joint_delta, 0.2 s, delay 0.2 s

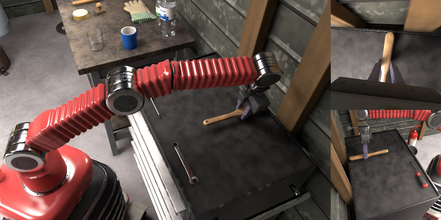R joints 60 52 39 15 86 -14, 460 -617 38, 24 9 -97, -70 -68 -24, 30. Camera -273 -611 806, 61 26 -75, 38 -92 0

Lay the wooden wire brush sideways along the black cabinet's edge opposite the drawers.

R500510440500547513470
